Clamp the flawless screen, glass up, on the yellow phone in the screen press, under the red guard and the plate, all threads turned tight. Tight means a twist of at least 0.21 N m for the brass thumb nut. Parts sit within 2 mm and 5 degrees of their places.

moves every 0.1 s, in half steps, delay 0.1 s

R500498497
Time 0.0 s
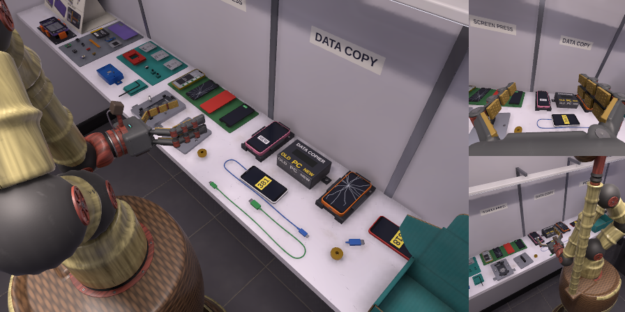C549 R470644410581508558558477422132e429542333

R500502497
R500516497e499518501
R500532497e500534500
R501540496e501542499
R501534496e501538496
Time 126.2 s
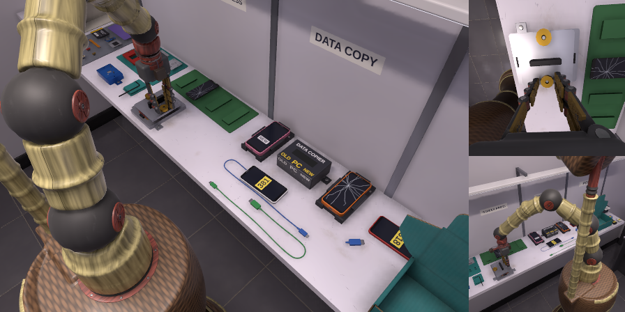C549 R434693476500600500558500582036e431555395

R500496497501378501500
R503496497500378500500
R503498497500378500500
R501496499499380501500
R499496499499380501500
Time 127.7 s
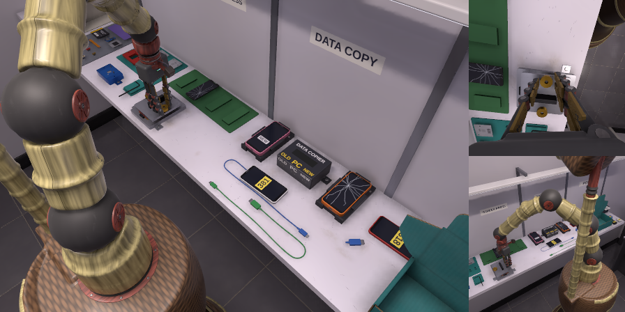C549 R433693476500600500460500408036e431555395

R500496497501380501500
R501496496500380500500
R500496494500378500500
R500496497500378500500
R501496496501378501500
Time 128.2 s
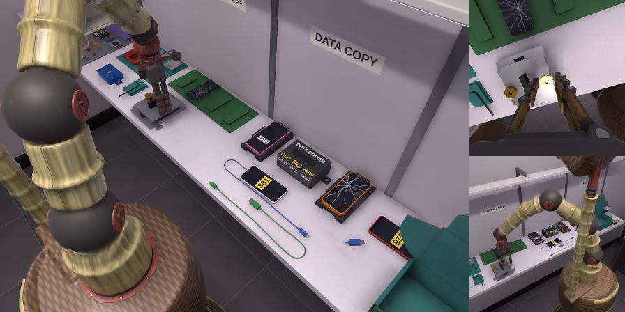C549 R433693476500600500564500423036e431555395

R501496496501386501482
R501496496500428500500
R500496497500472500500
hold
Re500514506
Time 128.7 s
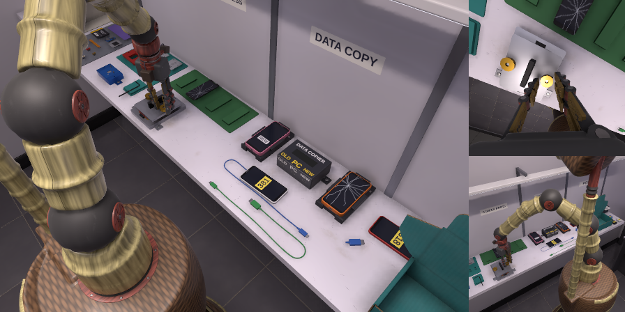C549 R434693476500600500595500468032e431555395

hold
hold
hold
hold
hold
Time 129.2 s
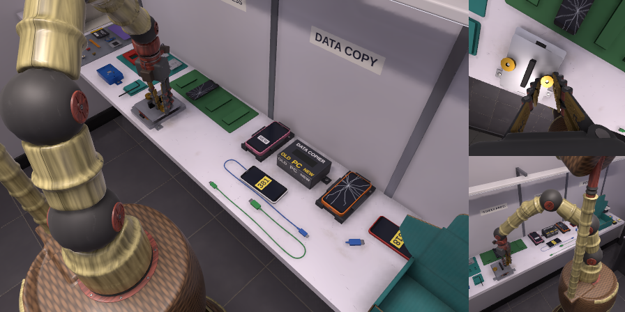C549 R433693476500600500595500468027e431555394

hold
hold
R501496496500544500500
R500496497500586500500
R500496497500604500500
R500496497499606499500
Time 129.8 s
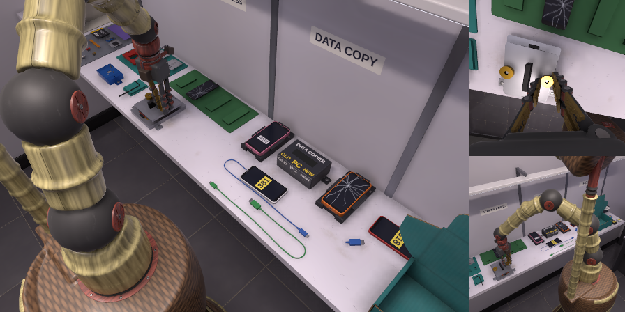C549 R433693476500600500575500434027e432555394

R500496497499608499500
R501496496499608499500
R501496496499606499500
R501496496499606499500
R501496496499606499500
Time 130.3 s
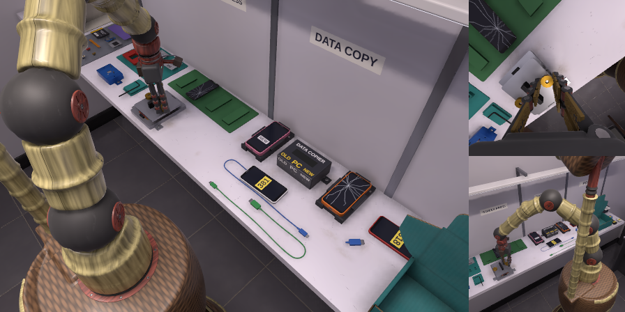C549 R433693476500600500488500401027e432555394

R501496496499606499500
R501496496499606499500
R501496496499608499500
R500496494500608500500
R500496494500600500500
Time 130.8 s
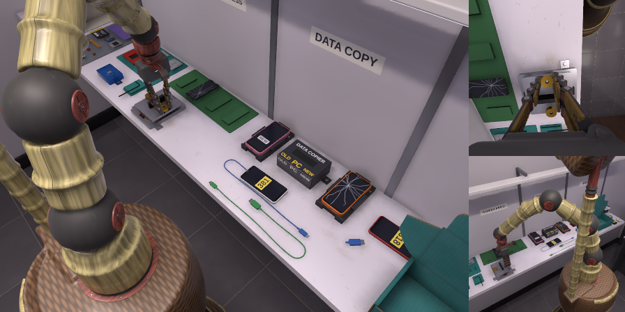C549 R434693476500600500411500454027e432555395

R499496496500566500500
hold
hold
hold
R499496499500546500500
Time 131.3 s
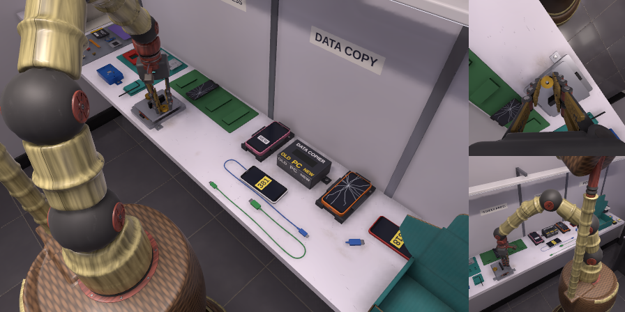C549 R434693476500600500401500490027e431555395

R499496499500584500500
R500496500501566501500
R501496501501528501500
hold
hold
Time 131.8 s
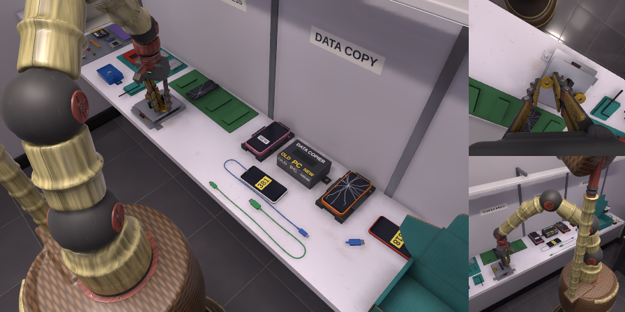C549 R434693475500600499405500530027e432556395

R501496501501502501510
R501496501501502501509
hold
hold
hold
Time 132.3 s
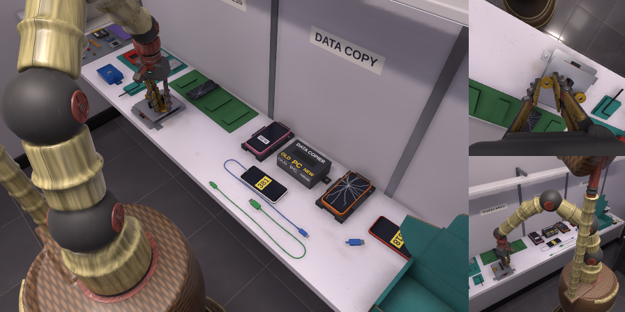C549 R434693475500600499405500531027e432556395

hold
R500496497501500499500
hold
R499492496
R499476496
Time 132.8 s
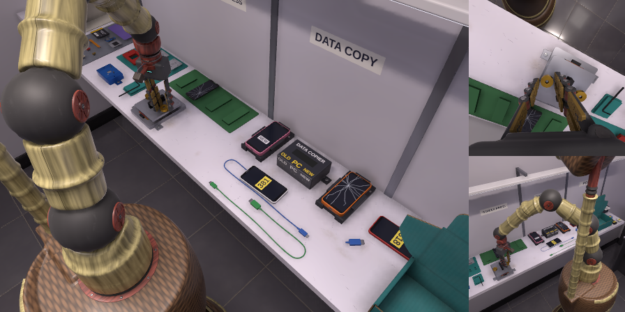C549 R434693476500600500405500531036e432555395

R497458500500494500500
R487454510500462500500
R476466521500428500503
R473482524499408501500
R476492524499400501500
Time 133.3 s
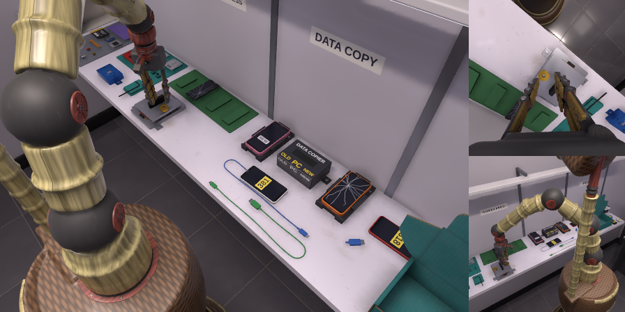C549 R430685479500600500400500496036e430554394

R479494521501396501500
R478494520501394501500
R478494517501394501500
R479498519501394501500
R478500520501396501500
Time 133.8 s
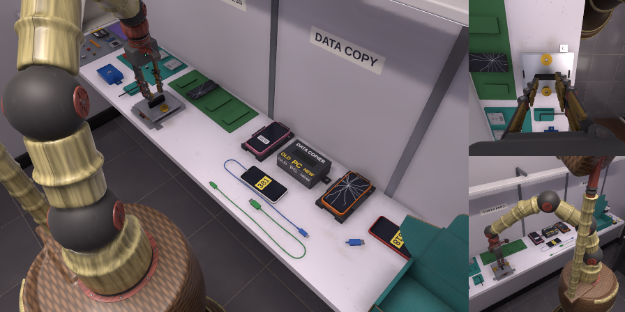C549 R424685486500600500445500416039e427556398

R478500520500400500500
R476502521500408500500
R476508521501422501500
R483522514501452501500
R492532506501480501500
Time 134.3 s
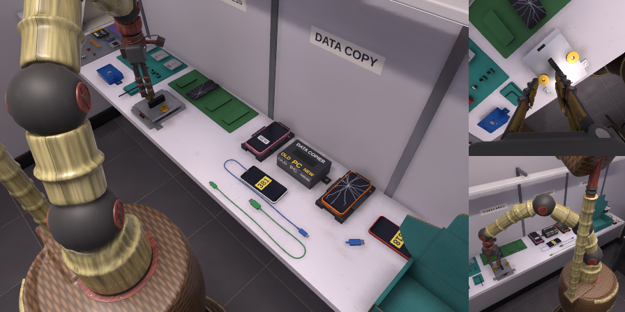C549 R418687492500600499523499403039e425560403

R497530500
R500518497501500499479
R501506496
hold
R500496497
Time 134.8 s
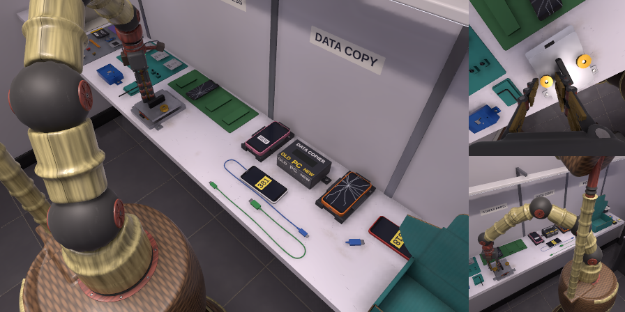C549 R418693492501600500527499404039e424563405

hold
hold
hold
hold
hold
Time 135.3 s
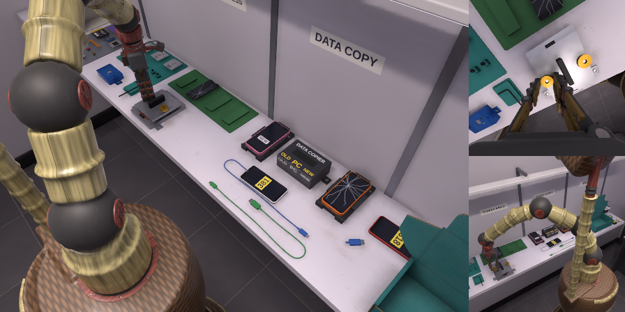C549 R418693493501600500527500404028e424563405

hold
hold
hold
R500496494500542500500
R501496496500582500500
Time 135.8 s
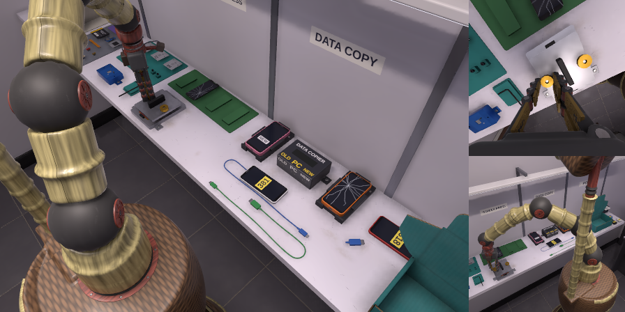C549 R418693493501600500525500403028e424563405

R501496496500600500500
R501496496500602500500
R499496496500604500500
R497496497500604500500
R497496497500604500500
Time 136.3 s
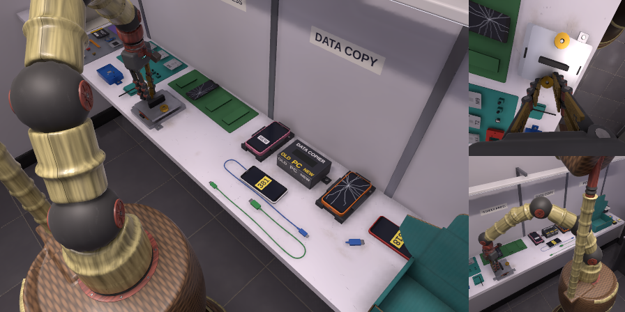C549 R418693493500600500440500420027e424563405

R497496500500604500500
R497496500500604500500
R499496501500604500500
R499496501503604500500
R500496500503598500500
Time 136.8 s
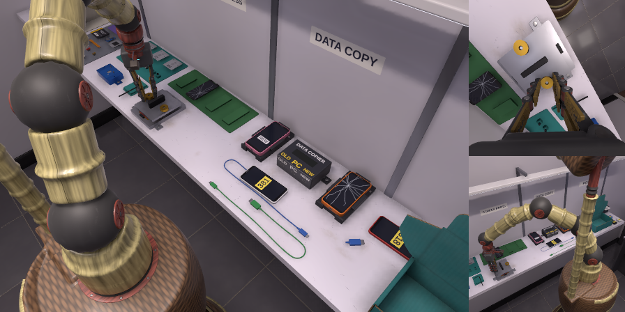C549 R418693492500600499400500498027e424563406

R501496501503566500500
hold
hold
hold
R501496501500506500510
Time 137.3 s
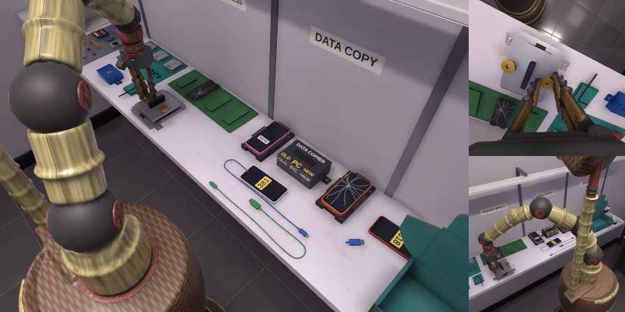C549 R418693492500600499406500533027e424563406

R501496501500506500509
hold
R501496501503504500500
hold
hold
hold
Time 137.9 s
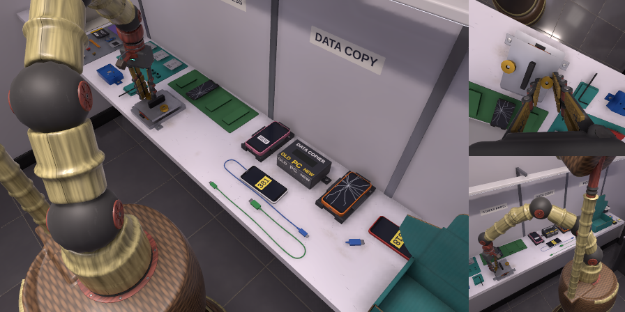C549 R418693492499600499406500534027e425563406

hold
hold
hold
R499484496
R500468497
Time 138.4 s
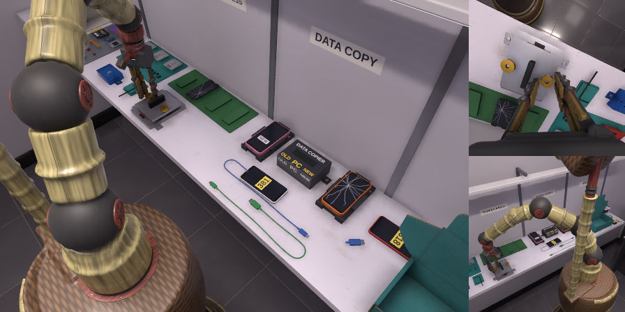C549 R418693493500600500407500536036e425563405

R501444496
R504424490
R510412473500500500524
R518412448
R528430421
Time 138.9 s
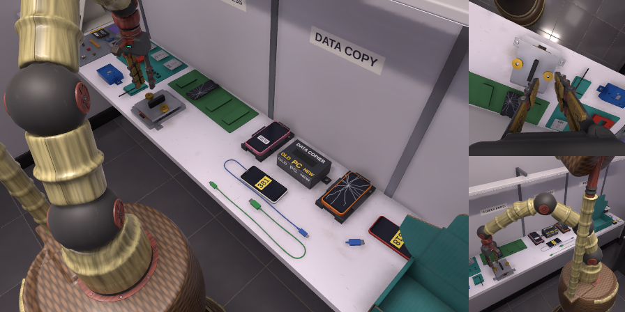C549 R419677489500600500407500536036e426552395

R534456402
R537480394
R536492395499500499500
R533498406
R528500421
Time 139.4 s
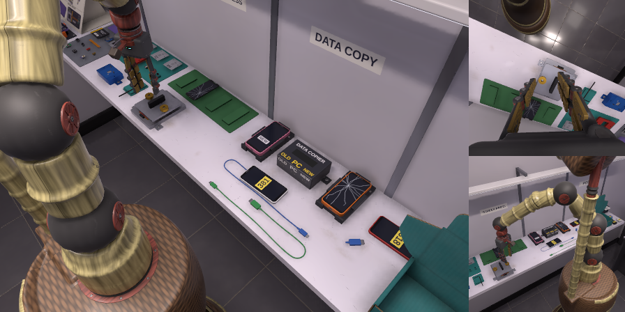C549 R428668464500600501407499536060e430541373

R522500438
R514498455
R508498472
R504498487
hold
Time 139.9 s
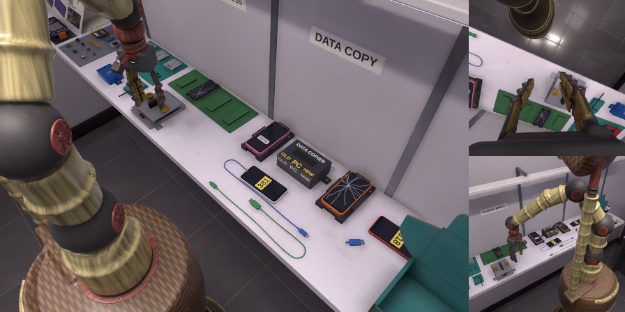C549 R433669452500600500407500535060e431539365

hold
hold
hold
hold
hold
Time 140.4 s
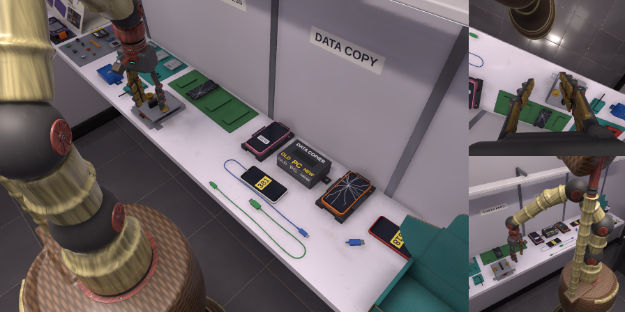C549 R433669452500600500407500536060e431539365

hold
hold
hold
hold
hold
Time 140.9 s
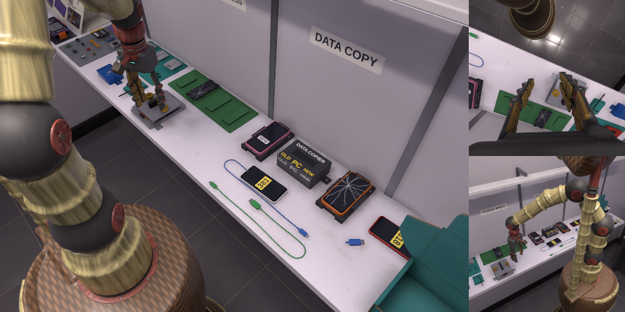C549 R433669452500600500407500536060e431539365

done
